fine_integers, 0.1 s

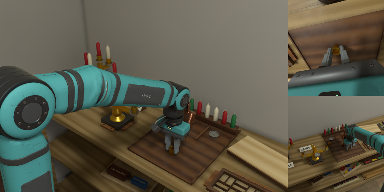R 602 25 38, 0 0 -100, -14 99 0, 25. Camera -80 -537 782, 60 62 -51, 71 -70 -2
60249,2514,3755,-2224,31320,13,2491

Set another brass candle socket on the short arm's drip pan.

59964,4377,6282,-3498,31216,16,5
